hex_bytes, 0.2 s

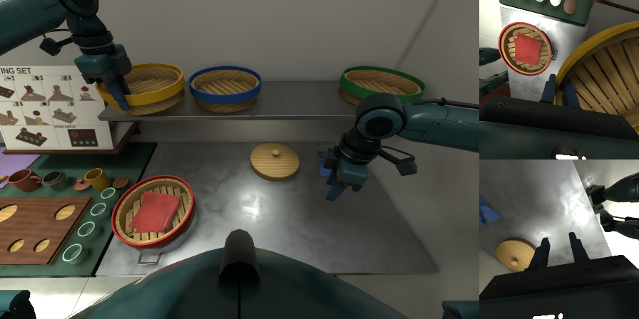R 230 369 256, 0 100 0, -33 0 -94, 38. L -295 228 427, 0 100 2, 2 -2 100, 15. Base. Head 0 46. Camera 612, 0 72 70, 100 0 0

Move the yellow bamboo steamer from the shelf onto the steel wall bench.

8427D97C67FC8017D3A6C7D46247FA8128058D1FFF800800800800800
